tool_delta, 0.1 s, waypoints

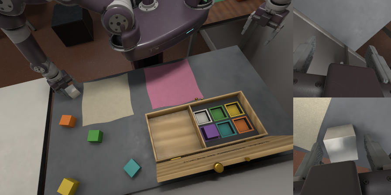R -490 652 411, 1 100 0, -74 1 -67, 79. L 436 498 543, 0 100 0, -66 0 75, 94. Base. Camera 1475, -9 88 46, 99 10 0

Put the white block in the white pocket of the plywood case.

R500500500500500501464 L500499500500500500500 B500500500
